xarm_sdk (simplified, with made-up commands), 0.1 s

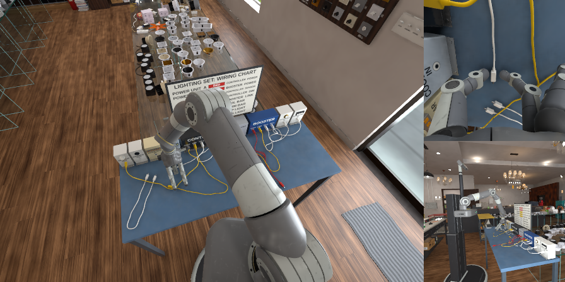R 498 420 23, 1 5 -100, -88 -47 -3, 22, tips 0 -24 176, 30 125 157, 0 21 177, -30 125 156. Base. Head 5 54. Camera 12 163 969, 59 5 -81, 9 -100 0
arm.set_servo_cartesian([498.3, 419.9, 23.5, -178.2, 2.3, -61.9])
arm.set_gripper_position(120)
arm.move_thumb(0.0, -23.8, 175.8)
arm.move_index(30.3, 125.0, 156.6)
arm.move_middle(0.0, 21.0, 177.5)
arm.move_ring(-30.3, 125.1, 156.5)
base.move(0.0, 0.0, 0.0)
head.move(5.1, 54.0)

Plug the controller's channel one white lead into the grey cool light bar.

arm.set_servo_cartesian([498.4, 420.1, 21.4, -178.1, 2.3, -61.9])
arm.set_gripper_position(72)
arm.move_thumb(0.0, -19.4, 175.8)
arm.move_index(30.3, 125.6, 157.1)
arm.move_middle(0.0, 17.1, 178.4)
arm.move_ring(-30.3, 125.6, 156.0)
